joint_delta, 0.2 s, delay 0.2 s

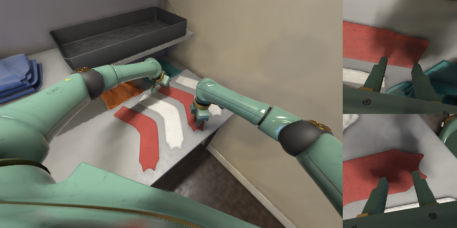R joints 72 6 -84 70 97 -101 -17, 499 -1 36, 0 1 -100, -93 -38 0, 41. L joints 76 25 -88 49 86 -52 30, 692 238 33, 45 -11 -88, 22 97 0, 41. Torso joints 337. Base. Head 17 54. Camera 136 22 563, 55 17 -81, 30 -95 0

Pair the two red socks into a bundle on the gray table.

R483493498478477522480500 L485485504469498519477500 B500500500
